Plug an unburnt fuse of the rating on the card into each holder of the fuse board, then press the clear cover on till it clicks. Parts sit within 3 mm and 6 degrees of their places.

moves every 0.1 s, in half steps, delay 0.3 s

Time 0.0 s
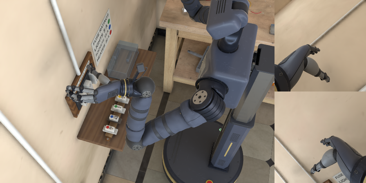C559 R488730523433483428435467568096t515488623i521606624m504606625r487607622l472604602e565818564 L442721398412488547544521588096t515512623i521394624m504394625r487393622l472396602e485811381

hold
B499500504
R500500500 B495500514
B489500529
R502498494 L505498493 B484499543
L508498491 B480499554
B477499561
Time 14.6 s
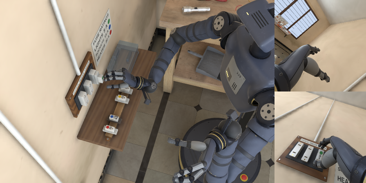C559 R451816455401504487496400502054t516512624i524581626m506581625r490541558l478540552e538825529 L516721328401488494492521597096t515512623i521394624m504394625r487393622l472396602e561812336

R504524445480498439500t500501500r500500504e489514450
R498524449480498439500l500500502e480506446
R494528449481498437500r500500501e479502443
R490532452481498437500l500500502e476496440
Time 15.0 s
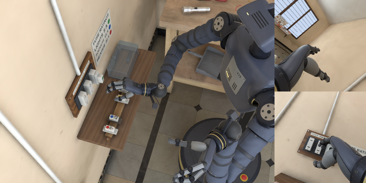C559 R456823440412544483453413516057t515510624i524582626m506582625r490540564l479539557e540830521 L516721328401488494492521597096t515512623i521394624m504394625r487393622l472396602e561812336

R488534453481498437500e473492441
R483538453480498439500e472488440
R480544455482498440500e473484441
R478550460484498445500e477484447
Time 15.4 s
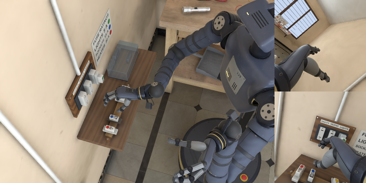C559 R456829430437573475422442525056t515511624i524582626m506582625r490540566l478539558e535831508 L516721328401488494492521597096t515512623i521394624m504394625r487393622l472396602e561811336

R478552466485500454500e482486455
R481548479490500472500
R486538492496500489500
R494522499499500497500
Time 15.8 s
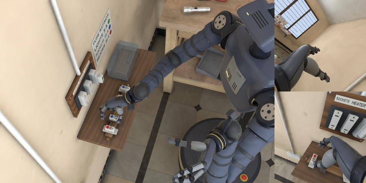C559 R452841418479590461405490529056t515511624i524582626m506582625r490540566l478539559e529828495 L516721328401488494492521597096t515512623i521394624m504394625r487393622l472396602e561811336

hold
R500500500
hold
hold
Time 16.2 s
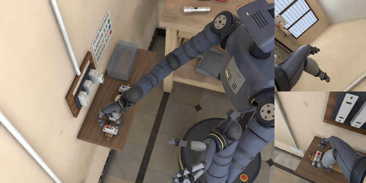C559 R450848416487590458404500529056t515511624i524582626m506582625r490540566l478539559e528827491 L515721328401488494492521597096t515512623i521394624m504394625r487393622l472396602e561811336

hold
R499514502
R498530504
R499536502
R500534500
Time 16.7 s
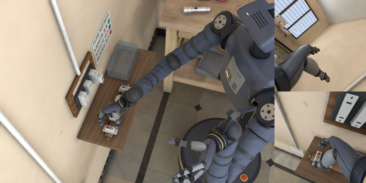C559 R450848416487590458404500529056t515511624i524582626m506582625r490540566l478539559e528827491 L516721328401488494492521597096t515512623i521394624m504394625r487393622l472396602e561812336

R500528500
R500520500
R502510501
R502504501
